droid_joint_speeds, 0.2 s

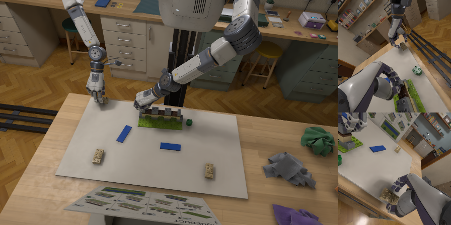R joints -13 82 -45 115 -10 -30 92, 338 -396 42, 0 0 -100, 100 2 0, 42, tips 16 18 124, 24 75 126, 6 75 126, -10 40 66, -22 39 60. L joints 89 -7 -138 86 30 -6 71, 409 -160 86, -1 -4 -100, -12 99 -4, 11, tips 16 -33 124, 24 -59 126, 7 -60 125, -10 -43 56, -22 -42 51. Torso joints 855. Base. Camera 1040 -44 851, -63 1 -78, -9 99 9

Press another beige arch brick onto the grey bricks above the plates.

[0.01, -0.10, -0.01, -0.09, -0.01, 0.02, -0.06, 0.65, -0.005, 0.011, 0.000, 0.000, -0.015, 0.000, 0.000, -0.017, 0.000, 0.000, 0.000, 0.000, 0.000, 0.000, 0.000, -0.01, -0.01, -0.01, -0.03, 0.00, 0.02, 0.00, 1.00, 0.000, 0.000, 0.000, 0.000, 0.000, 0.000, 0.000, 0.000, 0.000, 0.000, 0.000, 0.000, 0.000, 0.000, 0.000, 0.000, 0.000, 0.000, 0.00]
